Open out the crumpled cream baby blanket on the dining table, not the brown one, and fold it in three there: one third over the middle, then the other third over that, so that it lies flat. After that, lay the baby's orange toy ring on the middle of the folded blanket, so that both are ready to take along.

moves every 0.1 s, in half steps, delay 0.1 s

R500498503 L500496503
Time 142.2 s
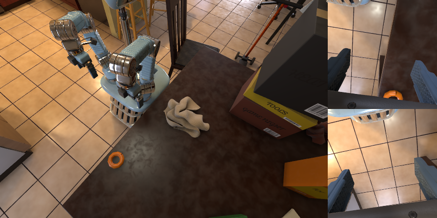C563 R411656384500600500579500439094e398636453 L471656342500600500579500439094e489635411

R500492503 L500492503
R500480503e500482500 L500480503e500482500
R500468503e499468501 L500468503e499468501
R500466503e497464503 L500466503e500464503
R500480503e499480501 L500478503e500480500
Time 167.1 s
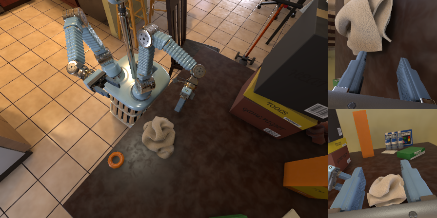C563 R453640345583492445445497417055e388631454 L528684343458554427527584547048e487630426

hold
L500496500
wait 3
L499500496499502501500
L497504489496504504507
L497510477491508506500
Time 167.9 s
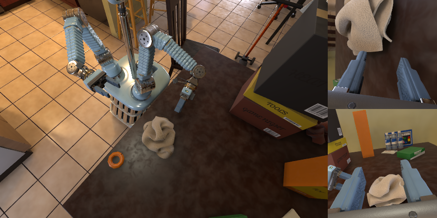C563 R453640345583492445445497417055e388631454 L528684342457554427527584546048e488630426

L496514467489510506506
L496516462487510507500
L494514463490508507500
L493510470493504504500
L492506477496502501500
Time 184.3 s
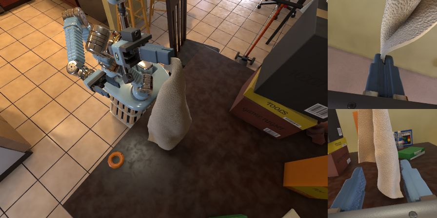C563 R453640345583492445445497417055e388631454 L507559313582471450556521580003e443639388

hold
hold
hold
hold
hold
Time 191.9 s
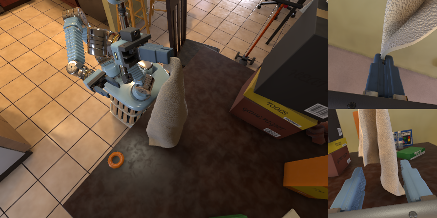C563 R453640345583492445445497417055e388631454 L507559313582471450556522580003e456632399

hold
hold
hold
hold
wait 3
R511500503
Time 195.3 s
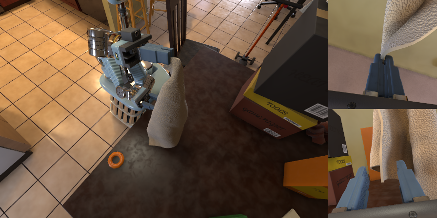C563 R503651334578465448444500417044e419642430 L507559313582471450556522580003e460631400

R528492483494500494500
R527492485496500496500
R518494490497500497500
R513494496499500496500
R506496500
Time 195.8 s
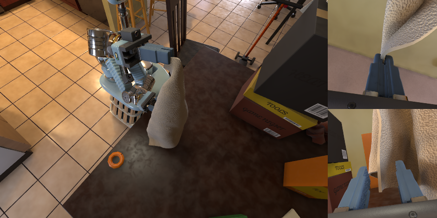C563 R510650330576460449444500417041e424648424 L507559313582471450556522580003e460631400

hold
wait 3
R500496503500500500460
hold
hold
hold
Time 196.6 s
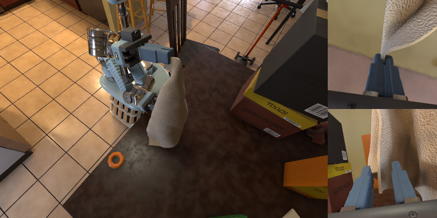C563 R510650330576459449445500417023e425648424 L507559313582471450556522580003e460631400

hold
hold
hold
hold
hold
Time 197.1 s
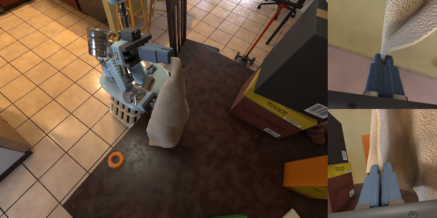C563 R510650330576459449445500417007e425648424 L507559313582471450556522580003e460631400

hold
hold
hold
hold
hold
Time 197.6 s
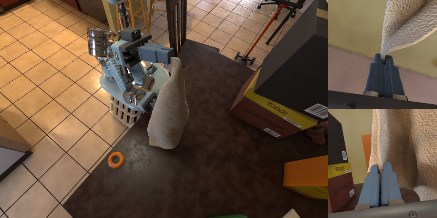C563 R510650330576459449445501417007e425648424 L507559313582471450556522580003e460631400

hold
hold
hold
hold
hold
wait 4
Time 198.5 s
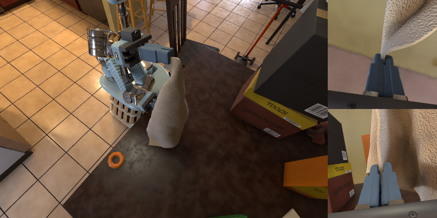C563 R510650330576459449445501417007e425648424 L507559313582471450556522580003e460631400

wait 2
R496492501499500501500 L500498500500502500500
R490486499500498503500 L503498494501506499500
R484476496 L506500489504510499500
R480468494500496503500 L506502483506514497500
R473460493501494504500e483492503 L510506476508518497500
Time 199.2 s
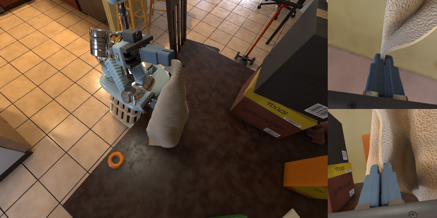C563 R509648329577460450445500416007e424648424 L508559312580471447559520578003e461631401

R466452489503494506500 L511508469511522497500
R459442487503492506500 L514510463513528496500
R453434484503492506500 L516514456514532497500
R445428481501494507500 L519518451516534496500
R442424479500496506500 L519522445516534496500
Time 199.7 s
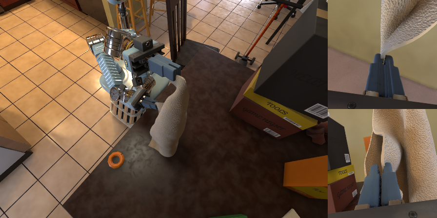C563 R500636325581465454450500413007e417646424 L511562303566475429575511566003e471629405

R436422476 L520530441516532496500
R434424476499502499500 L520534438516530499500
R432426477496508496500 L520540435514524500500
R432428477493514493500e489500497 L520544435514520500500
R429430474493518490500 L521550434511514500500
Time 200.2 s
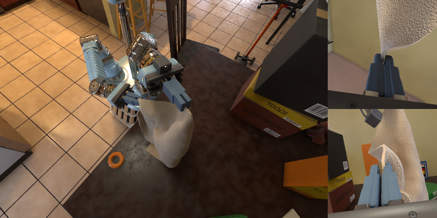C563 R485618319582466453450499413007e410645422 L516571287545486412589502545003e487629401

R429432474490520487500 L524554434510510501500
R429438474489524486500 L521554436508506503500
R435444477487524484500 L520552441508504503500
R443452483489524486500 L519546448508500503500
R451458484490522487500 L517540455506500503500
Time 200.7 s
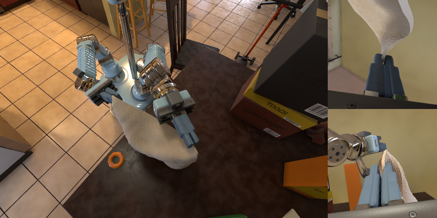C563 R467603312568454443435498424007e407645421 L522585270538495408593500538003e496633391

R460464489492518489500 L513532465503500503500
R468472490494514491500 L510524473503500500500
R477480494494510494500 L507516482503500500500
R483484497496506496500 L506510489
L501502496
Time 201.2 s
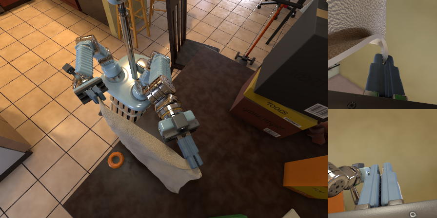C563 R458595308556445438425499434007e406646421 L525594260538499407593500538003e500636383

R496494504
L500496503
hold
hold
hold
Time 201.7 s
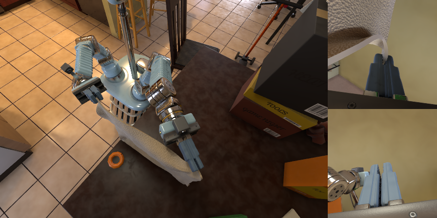C563 R457595308555444438424499435007e406646421 L525595259538499408592500538003e501636382

hold
hold
hold
hold
hold
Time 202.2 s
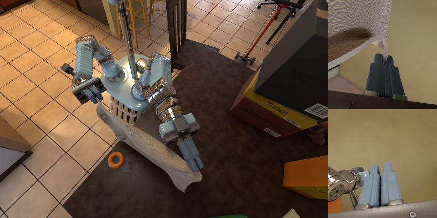C563 R457595308555444438424499434007e406646421 L525595259538499408592500538003e501636382

hold
hold
hold
hold
hold
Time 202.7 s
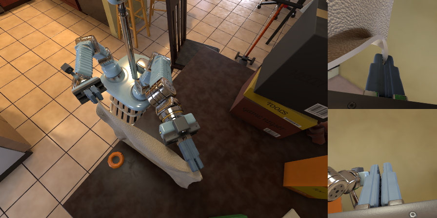C563 R457595308555444438424499434007e406646421 L525595259538499407592500538003e501636382

hold
hold
hold
hold
hold
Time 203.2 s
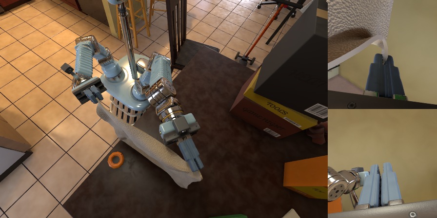C563 R457595308555444438424499434007e406646421 L525595259538499407592500538003e501636382

hold
hold
hold
hold
hold
hold
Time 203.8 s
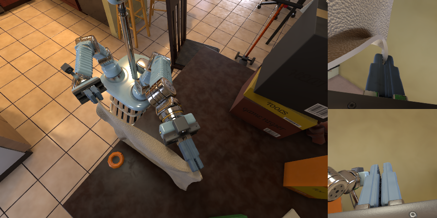C563 R457595308555444438424499434007e406646421 L525595259538499407593500538003e501636382

hold
hold
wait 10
R507500504501500501500 L506500506501500501500
R514502506503498503500 L516502507501498501500
R527508510506496506500 L528508509504496501500
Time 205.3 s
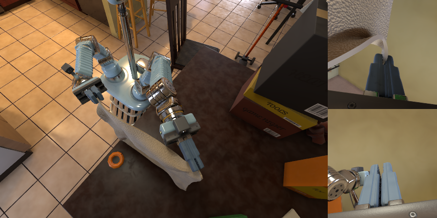C563 R458595308555445437425499434007e406646421 L526595260538500408592500538003e501636383

R538514513508494509500 L540512511506496503500
R554520517511492511500 L552520516507496504500
R562528520514490514500e523496511 L562526520510494504500
R568538526517486517500 L566536524514492506500
R571546531518484521500 L569546530517492509500
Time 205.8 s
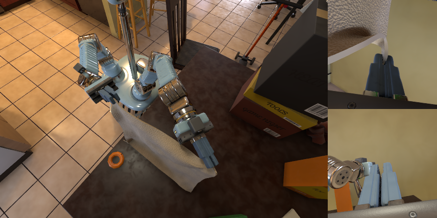C563 R470601311564456437429499429007e409645423 L538601262542508410591500542003e501636384

R571556537520480526500 L568556537521492513500
R569564541520476528500 L565564543525492514500
R566576547520474531500 L563574547531492517500
R566582553520472534500 L563582553534490520500
R563584558520470537500 L561584555534490520500
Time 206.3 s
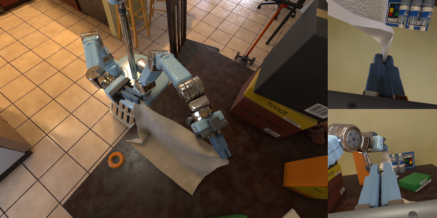C563 R487618320582483445444497417007e412643426 L555618272546532417588501548003e501635387

R561586558520470537500 L558582555534492520500
R559586560520472537500e538510499 L556582557532492519500
R556584560520474537500e542510500 L556582560528490517500
R555584564517476540500e542510503 L552584564525490514500
R549580567513480538500e538508507 L549580564521490513500
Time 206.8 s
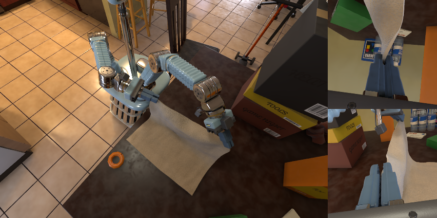C563 R503640335592519467466499406006e419644428 L570640285544559433583501555003e503636387

R545580568511482540500e540508514 L546578567516492510500
R542580571511484540500 L545578568511492509500
R539576574510486541500 L542574568510490507500
R538576572508486540500 L542574565510490507500
R537574571507482535500 L542574565510490507500
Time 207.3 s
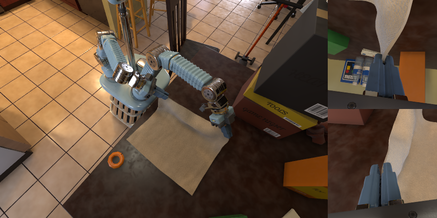C563 R514660352584552482480499402006e428644432 L581660301543570444579500561003e501634391

R535570567506480531500 L539570562510492507500
R532562564504476524500 L537562560508492506500
R531558560503472517500 L535558555507492507500
R527554555501468510500 L532554552507492507500
R527550552500464506500 L531550548510492507500
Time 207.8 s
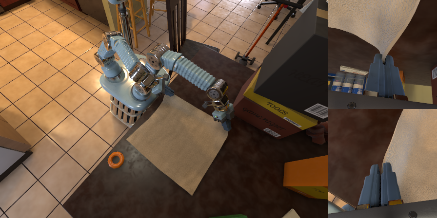C563 R522677367572569500500500400006e437647434 L591678316543577452575500566003e501633392

R525546551500464503500 L528546545510494507500
R522542545500466503500 L525542543507494507500
R520536540500470503500 L522534537506494506500
R514528531501476501500 L520528531504496504500
R510522524501484501500 L514520523503498503500
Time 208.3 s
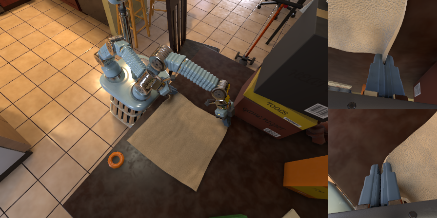C563 R528689378567572520528500404006e441652431 L597689326540582459571500570003e505635391

R506512517500488500500 L507510516501498501500
R503504508 L503502508
R500500503
hold
hold
hold
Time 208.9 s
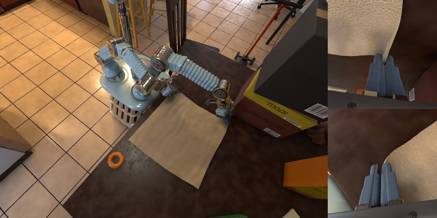C563 R529692380565572524535500406006e442654430 L599692328540583460570500571003e506635391

hold
R499498501 L499496499
hold
hold
L499498501
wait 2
R493490496501500496500e503506497 L494486494499498499500
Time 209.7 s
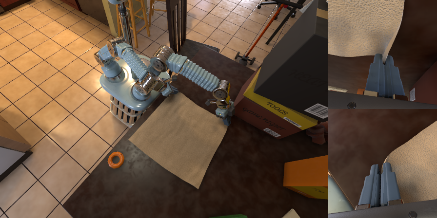C563 R529692380565572524535500406006e442654430 L599692328540583460571500571003e506635391

R487480487504500493500e496506490 L489476486497496494500
R479468473507502490500 L479460473496498490500
R472458460509508489500 L472448463493502487500
R465454450511516492500 L465444450494510486500
R459454445514524497500 L461444443499516484500
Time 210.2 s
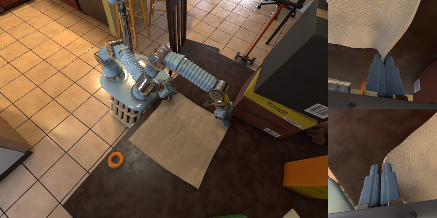C563 R526686375570567526533502405006e440654426 L596685323545579458570498571003e503634392

R455462438514534500500 L456454439503520483500
R452470435516542501500 L454462433504524484500
R452480432514550503500 L452474432506524489500
R451490431514556506500 L451486431506524492500
R451504431511558509500 L451502431507522493500
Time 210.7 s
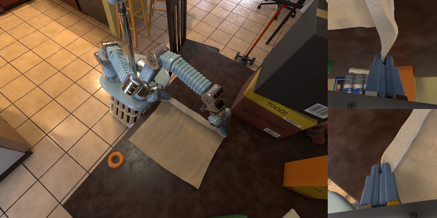C563 R515678359576564511503514401003e433653423 L585675307546574452580488558003e501633392

R451510431510556510500 L451514431507522493500
R452520435508550511500 L455524435504518493500
R455524440508546511500e514506503 L459528442503516494500
R462530450506534509500 L463534452503514497500
R470534459504524504500 L469538457503512497500
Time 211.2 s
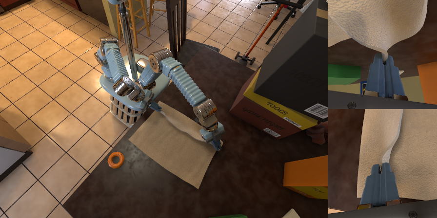C563 R503682342570570484458522412003e432651425 L573680290542574448588480543003e504636387

R473534465504516501500 L475538466501508496500
R477530472503512500500 L477536472500508497500
R483522480 L483528480
R489516489500504500500 L490516487500504500500
L496506496
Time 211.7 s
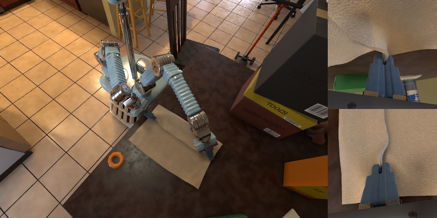C563 R497690333566572477446524419003e433653423 L567690281540574446591477536003e507638383

R497502500501502501500
R499500501
hold
hold
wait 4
R499498501499500501510 L501496501500500500504
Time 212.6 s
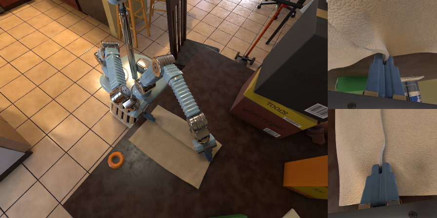C563 R496691332565572476445524420003e432653422 L566691280539575446591477535003e507638383

R499498501499500501504
R499498501500500500513 L499494501499500499514
R499494501500500500500 L497492500
R493484499500500500518 L493484499500500500511
R486472494 L489474497
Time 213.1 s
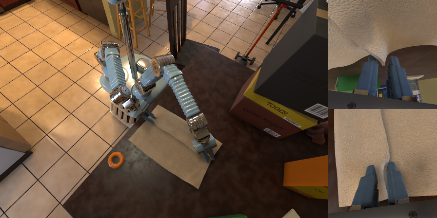C563 R496691332565572476445524420025e432653422 L566690280540574446591477535025e507638383

R477460489500500500507 L482458493500500500507
R470450484497500500500 L473448490
R465450470494504500505 L465448479497496503506
R458460452490510501500 L453458462494492506500
R452478432486514500503 L445478442494488508500
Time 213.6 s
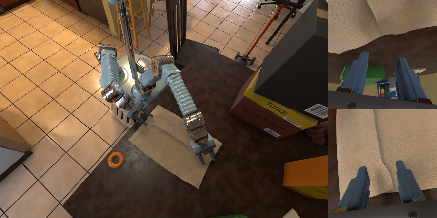C563 R489681326565572473443522421042e429655418 L560680276540574446590479537042e506638382

R448494416479518499500 L435494426491486511500
R447506412476520499500 L432508421489486511500
R451514416477520500500 L435518423490486510500
R458516432483516500500 L446520438491488508503
R470512450486512500500 L462514456493492507500
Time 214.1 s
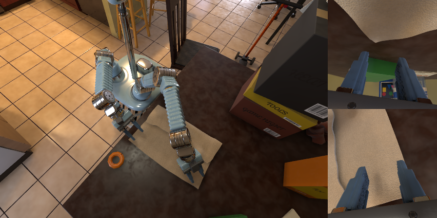C563 R476682305559565452431509428045e425660411 L544682257539574446587489549042e508644370

R482506473492508500500 L480506477496496504500
L493500493499498501500
hold
L499496501
hold
hold
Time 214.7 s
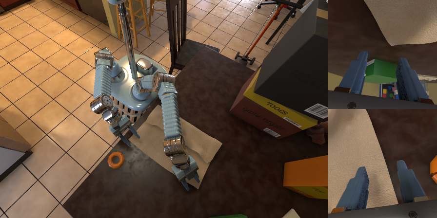C563 R473684300557563447428506431045e424662408 L540684253539574446585493552045e507648364

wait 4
R501496504
hold
hold
hold
R500506503500496500500 L501504501
R501518504500490500500 L504516501
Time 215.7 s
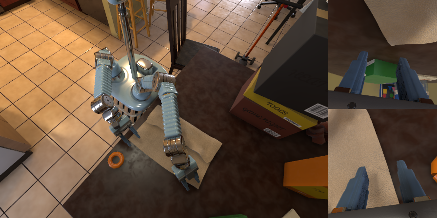C563 R474684300557563447428506431045e424662409 L540684253539574446585493552045e507648364

R503534506500486500500 L507532501
R504542507501484501500 L508542500
R503542506501486501500 L506542500
R501536504 L503536500499500501500
R500522506500496500500 L500522503
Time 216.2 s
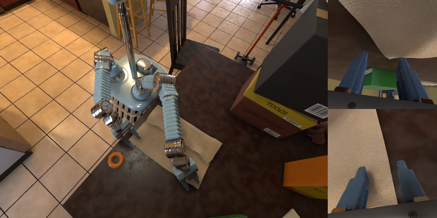C563 R474692301561564454436506423045e422665406 L542693252539574446585492552045e508648364

R500510506 L500512503
R499506504
hold
R499504501
hold
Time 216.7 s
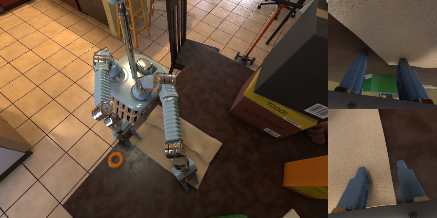C563 R474695301563563455437506422045e422664406 L542696252539574445585493552045e508648364

hold
hold
R499506501501500501460 L500502503501498501460
R499506501501500501460 L500504503501498501460
R499506501500500503461 L499502501501500501460
R497506500e510506499 L497504500500500500490
